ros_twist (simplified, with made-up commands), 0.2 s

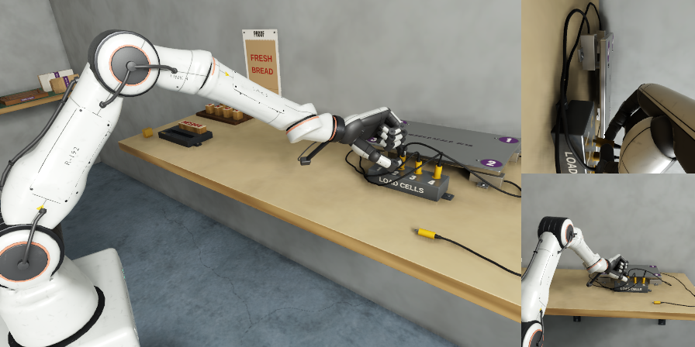R 898 -55 64, 50 -68 -53, 86 47 20, 0, tips 24 50 155, 26 78 157, 9 64 89, -14 61 79, -31 59 72. Camera 235 -638 475, 36 81 -45, 89 -45 -9

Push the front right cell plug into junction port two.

twist: {linear: {x: 0.000, y: -0.001, z: -0.002}, angular: {x: 0.00, y: 0.00, z: 0.00}}
gripper: {position: 0.000}
thumb: {thumb_x: 0.004, thumb_y: 0.025, thumb_z: -0.015}
index: {index_x: 0.006, index_y: -0.023, index_z: -0.017}
middle: {middle_x: 0.000, middle_y: 0.000, middle_z: 0.000}
ring: {ring_x: 0.000, ring_y: 0.000, ring_z: 0.000}
little: {little_x: 0.000, little_y: 0.000, little_z: 0.000}
